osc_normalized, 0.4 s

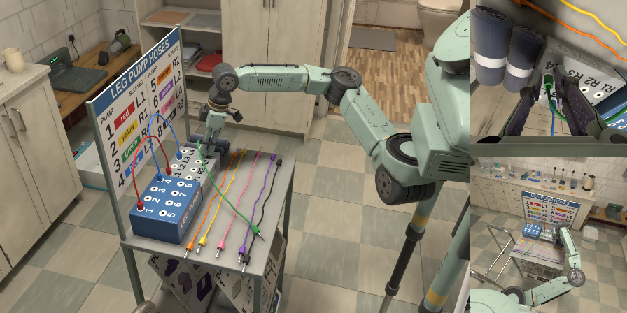R 792 -164 88, 25 10 -96, -34 94 1, 22. Camera 479 859 858, 17 -78 -60, -98 -20 -1

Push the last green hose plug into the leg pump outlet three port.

[-0.103, -0.029, 0.085, 0.018, 0.013, -0.021, 0.64]
